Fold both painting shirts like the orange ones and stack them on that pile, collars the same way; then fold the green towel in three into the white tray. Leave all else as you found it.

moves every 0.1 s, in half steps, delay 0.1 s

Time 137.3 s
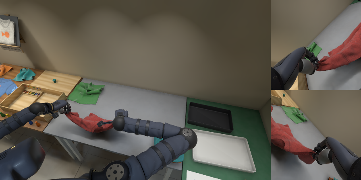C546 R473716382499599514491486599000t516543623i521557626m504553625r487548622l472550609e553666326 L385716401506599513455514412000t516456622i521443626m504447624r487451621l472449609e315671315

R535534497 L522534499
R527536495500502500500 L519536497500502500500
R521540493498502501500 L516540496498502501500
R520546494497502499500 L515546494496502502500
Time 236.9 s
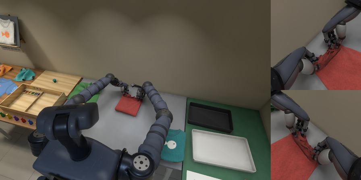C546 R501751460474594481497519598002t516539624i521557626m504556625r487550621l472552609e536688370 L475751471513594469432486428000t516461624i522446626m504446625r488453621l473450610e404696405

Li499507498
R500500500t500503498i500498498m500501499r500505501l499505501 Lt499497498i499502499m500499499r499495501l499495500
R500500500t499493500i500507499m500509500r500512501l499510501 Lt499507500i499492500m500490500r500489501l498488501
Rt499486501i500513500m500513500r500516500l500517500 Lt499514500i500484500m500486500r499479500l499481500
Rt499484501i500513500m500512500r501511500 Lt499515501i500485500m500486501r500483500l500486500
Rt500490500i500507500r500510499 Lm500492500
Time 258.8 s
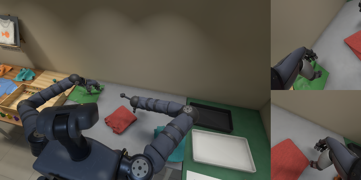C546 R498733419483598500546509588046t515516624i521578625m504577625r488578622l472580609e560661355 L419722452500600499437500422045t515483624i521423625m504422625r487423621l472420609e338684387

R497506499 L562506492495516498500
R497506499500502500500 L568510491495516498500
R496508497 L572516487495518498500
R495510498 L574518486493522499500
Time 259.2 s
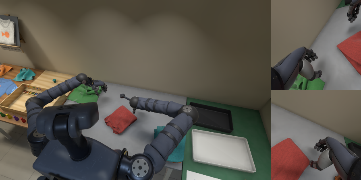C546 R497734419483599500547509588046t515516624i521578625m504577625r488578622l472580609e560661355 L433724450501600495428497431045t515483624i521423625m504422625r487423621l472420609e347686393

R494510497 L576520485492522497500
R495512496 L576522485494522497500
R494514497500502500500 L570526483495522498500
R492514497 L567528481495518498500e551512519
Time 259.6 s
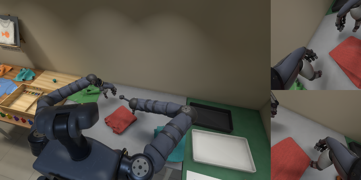C546 R496737418483598500547509588046t515516624i521578625m504577625r488578622l472580609e559663356 L450729447501599490417495444045t515483624i521423625m504422625r487423621l472420609e359690400

R492516497 L562532481495512498500
R493518495500502500500e496506505 L555534480496510500500
R493518495e493504508 L550538478496510500500
R491518496 L543538479496510500500
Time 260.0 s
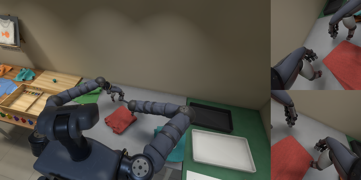C546 R494741417483598500549509587046t515516624i521578625m504577625r488578622l472580609e558665357 L463737443499599485412493453045t515483624i521423625m504422625r487423621l472420609e370694403

R491518496 L538536482497510499500
R493518495 L530536484498508501500
R494512497500502500500 L523526488498506501500
L513516491
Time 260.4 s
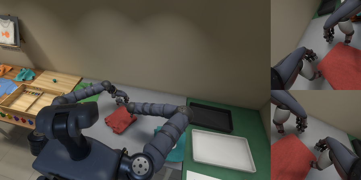C546 R493745416483598500549509587046t515516624i521578625m504577625r488578622l472580609e556667359 L471744439498599483409491460045t515483624i521423625m504422625r487423621l472420609e377696404

R497502499
hold
R500500500
hold
R502508499501500502500 L500508500
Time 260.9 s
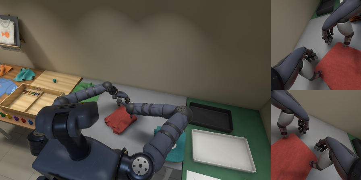C546 R492745416483598500550509586046t515516624i521578625m504577625r488578622l472580609e556668359 L472746438498598483409491460045t515483624i521423625m504422625r487423621l472420609e379697404

R502516499 L500516500499500498500
R499522498 L500524500
R500526500501498502500 L500526500497500499500
R500528500 L500528500
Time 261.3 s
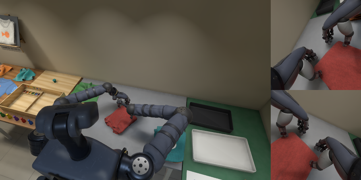C546 R492748416482598500550509586046t515516624i521578625m504577625r488578622l472580609e556670359 L472749438498598482409491460045t515483624i521423625m504422625r487423621l472420609e379699403

R501528497501500502500 L500528500
R499524498501500502500 L499524498499502498500
R502520499501500502500 L499520498
R500510500 L500510500
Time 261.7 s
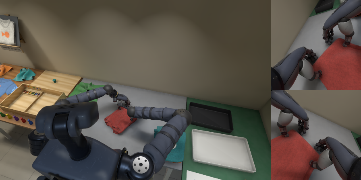C546 R492754416480598501549509587046t515517624i521578625m504577625r488578622l472580609e556674359 L472755438499598481408491461045t515483624i521423625m504422625r487423621l472420609e380702402

hold
L500504500498500501500
Lt500501501
hold
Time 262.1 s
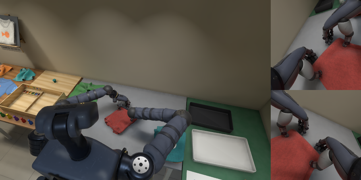C546 R492755416480598501549509587046t515516624i521578625m504577625r488578622l472580609e556675359 L472755438499598480408491461045t515483624i521423625m504423625r487423621l472420609e380702402

Rt500504500i500496500m500496500r500496500l500497500 Lt500496500i500504500m500504500r500504500l500505500
Rt500505500i500495500r500495500l500496500 Lt500495500i500505500m500505500r500505500
Ri500495500m500496500l500496500 Lt500498500i499500500m499500500r500505500l500506500
R500502500i500499500m499500500r500495500l500494500 Lt500491499i500503500m500501500r500504500l500504500
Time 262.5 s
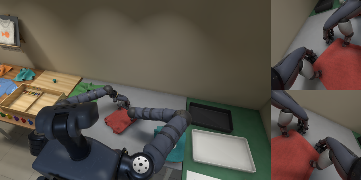C546 R492755416480598501549509587040t515519624i521574625m504574625r488574622l472577609e556675359 L472755438499598480408491461040t515482625i521427625m504427625r487427621l472425609e380702402

Rt500512498i500495499m500498500r500495500l500495500 Lt501481496i500508499m500503499r500503500l500503500
Rt500503500i500498500m500499500 Lt502473493i500513498m500507499l500502500
Rt500509498i500494499m500497499r500497500l500497500 Lt501480495m500506499r500503500l500503500
Rt501514497i500492499m500495499r500497500l500496500 Lt500494499i500505499m500505500r500505500l500505500
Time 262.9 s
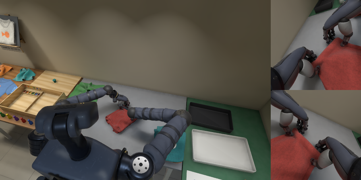C546 R492755416480598501549509587032t516524624i521570625m504572625r488569622l472571609e556675359 L472756438499598480408491461014t517462621i521435624m504431624r487430621l472428609e380703402

Rt500510498i500494499m500496500r500497500 Lt499502501i500502500r500506500l500506500
Rt501513497i500492499m500495500r500497500l500497500 Lt500495499i500506499m500505499r500505500l500505500
Rt501516495i499490498m500494499r500496500l500497500
Rt501517494i499490497m500493498r500496500l500496500 Lt501488496i499509498m500506499r500502500l500502500
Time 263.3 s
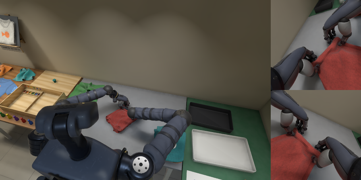C546 R492755416480598501549509587014t517535622i521562624m504567624r488565622l472567609e556675359 L472756438499598480408491461010t517461621i521437624m504435624r487437621l472435609e380703402

Rt501514495i500491497m500494498r500496500l500496500 Lt501486495i499510497m500506499r500503500l500502500
Ri500491497m500495499r500496500l500496500 Ll500502500
Rt501513495i500490497 Lt501486495i500511497m500505499r500503500l500503500
Rm500496499r500497500l500498500 Lt501485494m501505499
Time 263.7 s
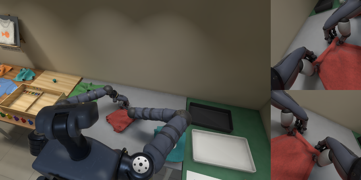C546 R492755416480598501549509587006t517539621i521560624m504562623r488561622l472562609e556675359 L472756438499598480408491461006t517459621i520438624m504438624r487439621l472437609e380703402

Rt500514495i499489497m500496499l500498500 Li500512497r500502500l500502500
Rm500495499r500497500 Lt501485493i499513496m501506498r500502500l500502500
Rt500515494i500488496l501498500 Lt501484493m500506498r500502500
Rt501516494i500487496m501495499r500497500 Lr500502500l500502500
Rl500498500 Lm500506498r500502500
Rm501495499 Lt501483493i500513496
R500500500t500517493i499486495m500494498r500497499l500498500e497490504 L500502500
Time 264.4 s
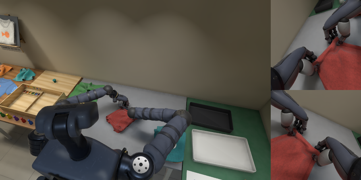C546 R492755416480598501549509587005t518540622i521560625m504560624r488557622l472558609e556675359 L472756438499598480408491461005t517459622i520439625m504440624r487443622l472442609e380703402

R500490500e499482503 L500490500e498486501
R500474500t500518493m500494498e500472500 L500472500i499514495m500506498r500501500l500501500e498468501
R500458500l500499500e502462499 L500456500t501483493e500458500
R500448500i500485495e502454499 L500450500r500501500e498456501
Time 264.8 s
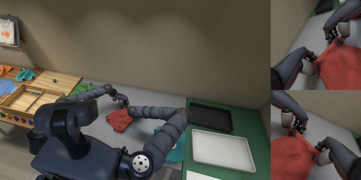C546 R492751416480598501549509587004t518540622i520560625m504559625r487556622l473557609e556671359 L472751438499598480408491462004t517459622i520439625m504440625r487444622l472442609e380699402

R500454500t500518492m500494498r500498500l500499500e502458499 L500454500t501482493m501506498r500501500e498460501
R500464500t500519492r500497500e500464500 L500464500t501482492i500515495e500464500
R500468500i499484494l500499500e500466500 L500468500r500501500l500501500e499464498
R500476500m501493497e498468501 L500476500m500507497e501468497
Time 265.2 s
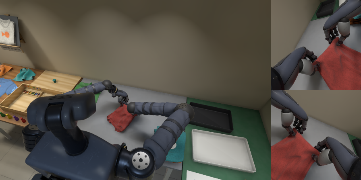C546 R492742416480598501549509587004t518540622i522560626m504558625r487555622l472556609e556662359 L472742438499598480408491461004t517459622i520439625m504440625r487444622l472443609e380690402

Rl500499500 Lr500502500
Lt501481492
hold
hold
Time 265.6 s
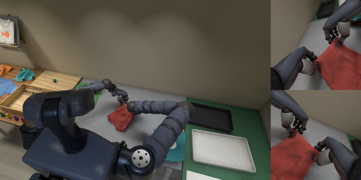C546 R492740416480598501549509587004t518539623i522560626m505558625r487554622l472554609e556658359 L472740438499598480408491462004t517459622i521439626m504441625r487446622l472444609e380686402

R500496500 Li500516495l500501500
Rr500498499
R499496498 L499496498m500507497
R498492496 L498490496502500499500t500480491m500508497r500501499
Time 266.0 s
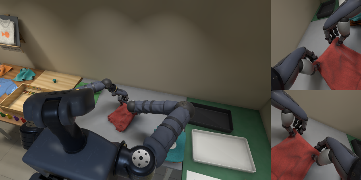C546 R492739416480598501549509587004t518539623i522560626m505558625r487554622l472554609e556658359 L472740438499598480408491461004t518459623i522439626m504441625r487446622l472444609e380686402

R495486496502500499500 L496484497i498516494
R494480494 L495482496502500499500
R494480494501500497500 L494480494501500497500l500501500
R494480494503500496500 L494478494501500497500
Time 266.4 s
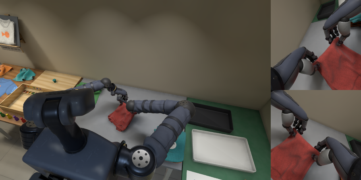C546 R491736415481598502549508587004t518539623i522560626m505558625r487554622l472554609e556657359 L471736437500598481408492461004t517459623i521439626m503441625r487446621l472445609e378685402

R493478495 L495478496
R495476496502500499500 L495476496502500499500
R497474495501500497500 L494476494503500496500
R495472496503500496500 L494474494
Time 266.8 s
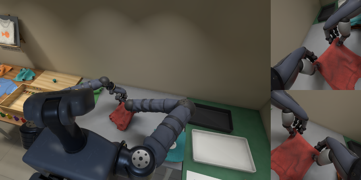C546 R490731414482598503549506587004t518539623i522560626m505558625r487554622l472554609e556655359 L470731436501598483408494461004t517459623i521439626m503441625r487446621l472446609e376684402

R493472495e498480501 L494472494501500497500
R495472496503500496500e499480503 L495470496504500498500
R498472496e497480499 L496470497504500498500
R498472496504498498500e497480499 L496472497503500496500
